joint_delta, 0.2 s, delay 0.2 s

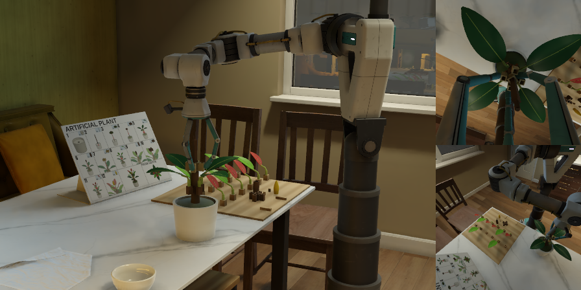R joints 81 37 -90 98 -98 85 7, 484 -78 227, -1 2 -100, -58 -81 -1, 38, tips 0 -25 200, 22 13 200, -23 13 199. Torso joints 467. Base. Camera 656 1736 698, -13 -97 -22, -99 13 1

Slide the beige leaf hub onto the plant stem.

R499500500499500499499506t500496500i502501500m497502500 B500500500
